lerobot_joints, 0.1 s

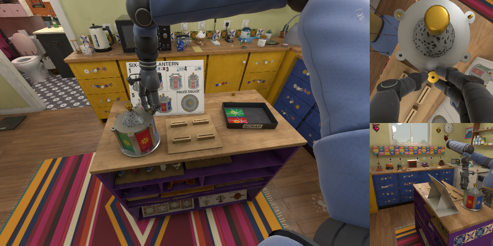R joints 117 22 -102 110 -74 26 154, 666 35 167, -5 10 -99, 90 43 0, 12, tips 0 -18 176, 15 17 178, -15 17 178. Torso joints 573. Camera 138 -20 554, 72 -13 -68, -18 -98 0
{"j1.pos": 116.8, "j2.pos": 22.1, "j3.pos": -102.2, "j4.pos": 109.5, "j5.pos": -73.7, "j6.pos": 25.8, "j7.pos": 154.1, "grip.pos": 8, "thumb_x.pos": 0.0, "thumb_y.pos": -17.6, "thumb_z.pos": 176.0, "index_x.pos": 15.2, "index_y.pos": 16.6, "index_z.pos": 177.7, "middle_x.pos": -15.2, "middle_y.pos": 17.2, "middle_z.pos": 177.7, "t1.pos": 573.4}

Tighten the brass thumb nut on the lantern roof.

{"j1.pos": 116.8, "j2.pos": 22.0, "j3.pos": -102.2, "j4.pos": 109.5, "j5.pos": -73.6, "j6.pos": 25.8, "j7.pos": 153.8, "grip.pos": 0, "thumb_x.pos": 0.0, "thumb_y.pos": -12.7, "thumb_z.pos": 174.0, "index_x.pos": 15.2, "index_y.pos": 13.6, "index_z.pos": 176.7, "middle_x.pos": -15.2, "middle_y.pos": 14.3, "middle_z.pos": 176.7, "t1.pos": 573.2}
